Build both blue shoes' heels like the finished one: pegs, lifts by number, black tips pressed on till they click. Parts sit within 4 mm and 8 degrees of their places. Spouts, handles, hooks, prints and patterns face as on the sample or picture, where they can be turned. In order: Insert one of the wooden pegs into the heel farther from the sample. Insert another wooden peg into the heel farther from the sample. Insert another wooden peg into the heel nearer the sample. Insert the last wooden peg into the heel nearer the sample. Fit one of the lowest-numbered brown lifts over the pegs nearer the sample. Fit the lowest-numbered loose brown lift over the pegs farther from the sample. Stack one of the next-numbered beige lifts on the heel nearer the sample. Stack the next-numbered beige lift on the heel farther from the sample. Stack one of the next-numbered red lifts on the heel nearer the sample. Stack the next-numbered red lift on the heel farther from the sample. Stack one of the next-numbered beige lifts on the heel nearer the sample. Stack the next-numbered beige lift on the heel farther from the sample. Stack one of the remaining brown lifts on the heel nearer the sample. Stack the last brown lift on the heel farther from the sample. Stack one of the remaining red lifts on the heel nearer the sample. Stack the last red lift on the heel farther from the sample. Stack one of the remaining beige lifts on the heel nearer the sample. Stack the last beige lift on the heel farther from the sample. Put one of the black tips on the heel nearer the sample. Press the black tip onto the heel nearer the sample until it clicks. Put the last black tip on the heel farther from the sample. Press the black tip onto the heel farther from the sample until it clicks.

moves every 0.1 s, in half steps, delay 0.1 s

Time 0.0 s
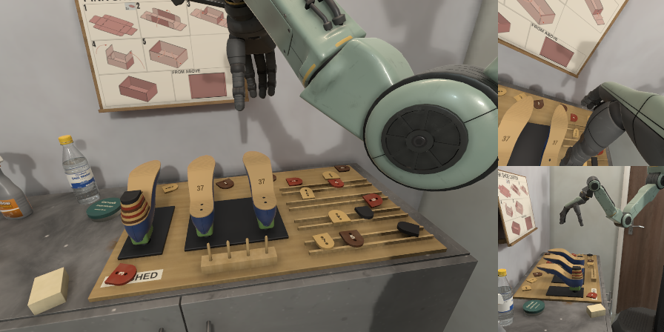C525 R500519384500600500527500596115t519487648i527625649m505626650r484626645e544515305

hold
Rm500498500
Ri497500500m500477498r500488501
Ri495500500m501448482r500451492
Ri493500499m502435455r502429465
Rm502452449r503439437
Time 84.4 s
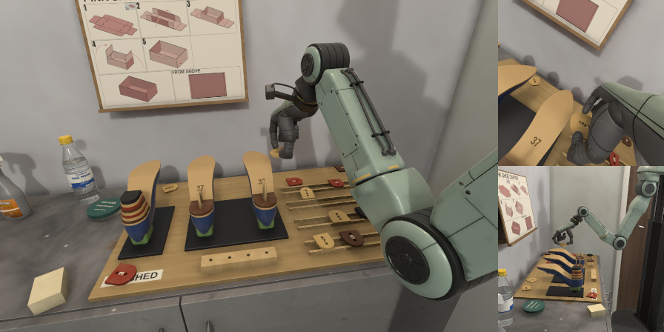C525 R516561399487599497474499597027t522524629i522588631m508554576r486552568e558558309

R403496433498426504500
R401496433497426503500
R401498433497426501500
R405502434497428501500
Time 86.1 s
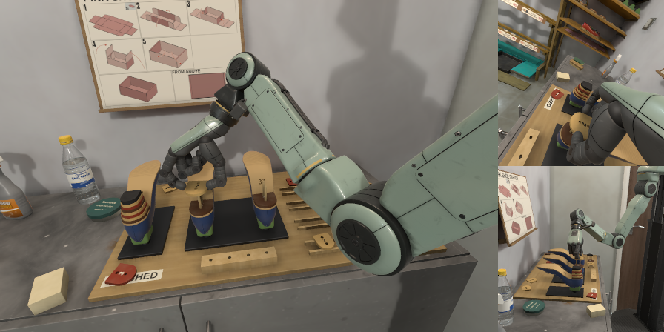C525 R469565364499599486400500506028t522524629i522588631m508554576r486551568e542552314

R505504503491500505500
R502508501
R500510500
R501512498
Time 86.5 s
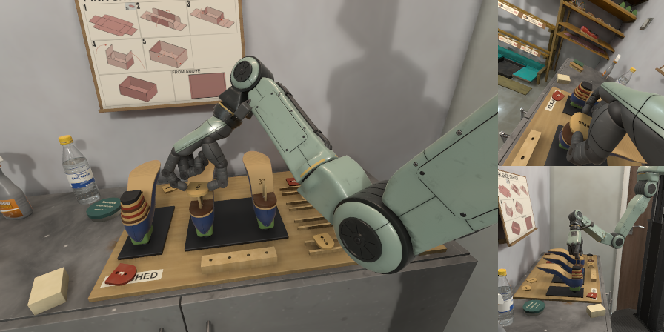C525 R470566364497598482400498506028t522524629i522588631m508554576r486551568e543552314

R501512498500496500500
R500510500500494500500
R499510502500494500500
R500510500500492500500
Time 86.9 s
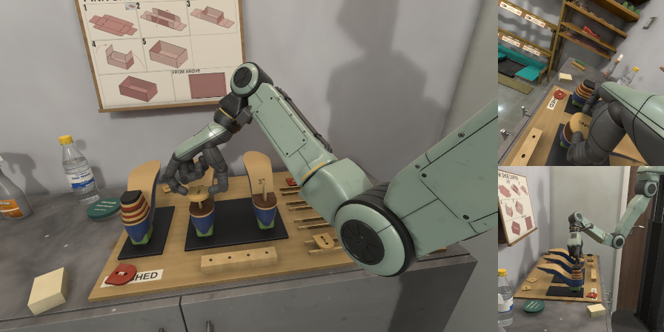C525 R470568364497598481400498504028t522524629i522588631m508554576r486551568e543552314

R500510500500492500500
R500510500500492500500
R500512500500492500500
R500512500500494500500
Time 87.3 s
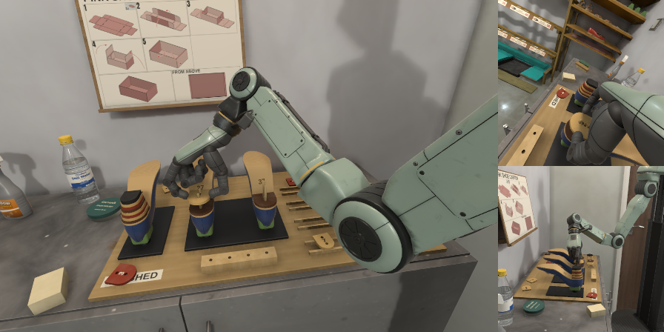C525 R470571364498598481400498498028t522524629i522588631m508554576r486551568e543552315

R500510500500494500500
R500510500500492500500
R500510500500492500500
R500510500500494500500
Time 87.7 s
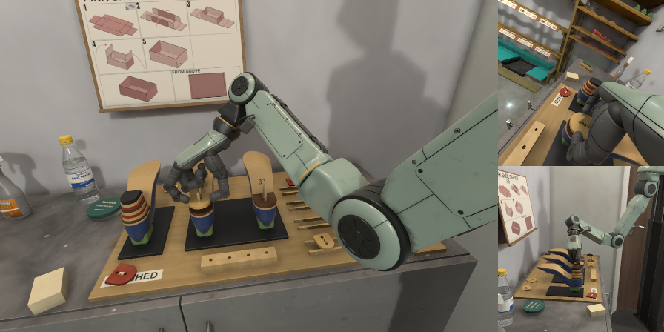C525 R470573364499598481400498492028t522524629i522588631m508554576r486551568e543551315

hold
R500504500500498500500
hold
hold
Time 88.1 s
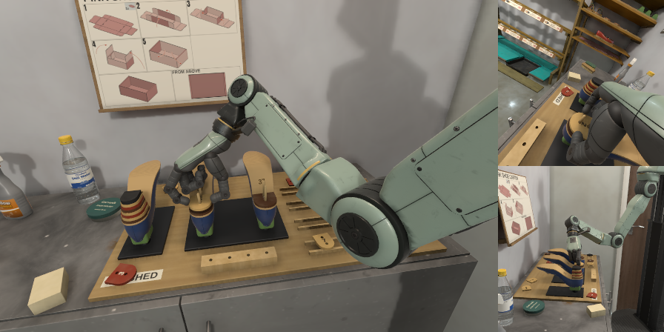C525 R470574364500598481401498489028t523524629i522587631m508555575r486551568e542551316

R500502500t499506498i501492497
R500500500t500501500i500498500
R500490500t500499500i500501500
R500482500
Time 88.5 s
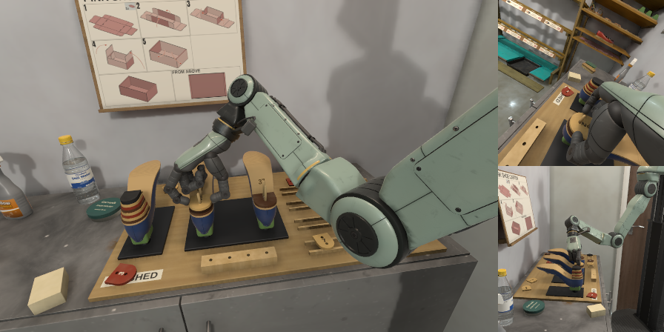C525 R470574364500598481401498489028t523524629i522587631m508555575r486551568e542551316

R500486500t500498500i500502500
R500496500t499497502i499504501m500499504r500498504
Rt497494508i498506507m500498508r500499506
Rt496492513i498505510m500498509r500499506
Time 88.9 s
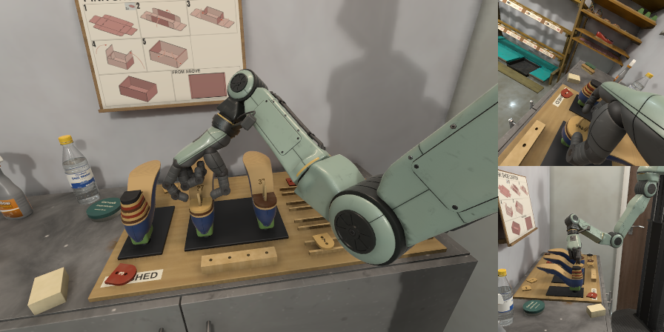C525 R470571364500598481401498489031t523522630i522590631m508554577r486551568e542550317

Rt495494513i498508513m500499508r500499507
Rt496496508m500500506r500499506
R500498500t499498503r500499505
Re497508503
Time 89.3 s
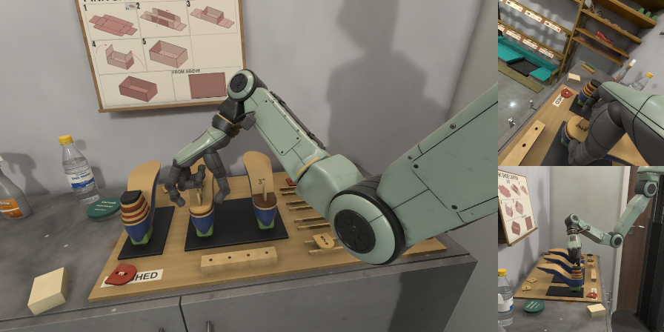C525 R470571364500598481401498489043t517514644i519599645m508552587r486549577e542550317

Re495516506
Rt502501499e494522508
Rt501500500e492524512
Re492526512
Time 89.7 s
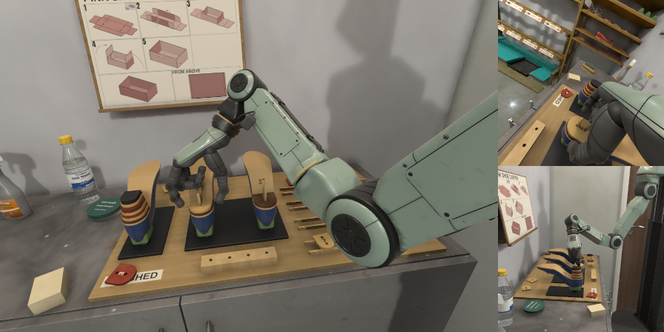C525 R470571364500598481401498489044t518513645i519600646m508552589r486549580e541553318

Rt499500501e491526514
Rt499499501e492524512
Re493520510
R500500500e494514508
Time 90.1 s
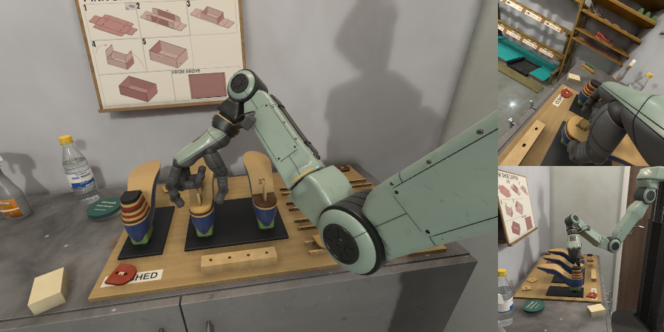C525 R470571364500598481401498489044t518514645i519600646m508552589r486549580e540559320

Re496510505
hold
hold
R501472512501504503500
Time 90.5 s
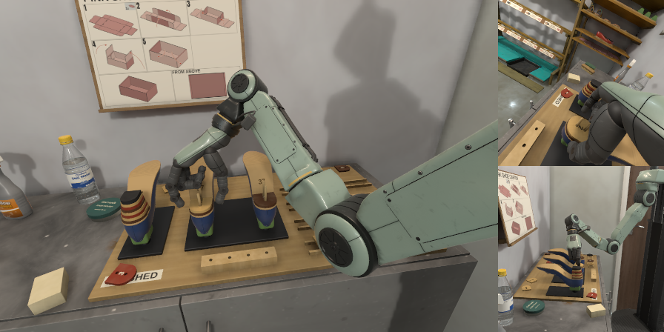C525 R470571364500598481401498489044t518513646i519600646m508552589r486549580e539561322

R503444528504510506500
R503446552504518511500
R504464572502524514500
R510484588502528521500
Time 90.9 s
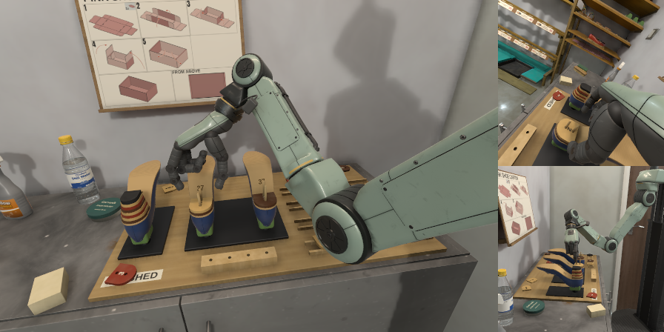C525 R470562371494598483400493497044t518513646i519600646m508552589r486549580e539559326

R514498594502530525500
R515506597500530524500
R509506599496530522500
R498506600491532516500
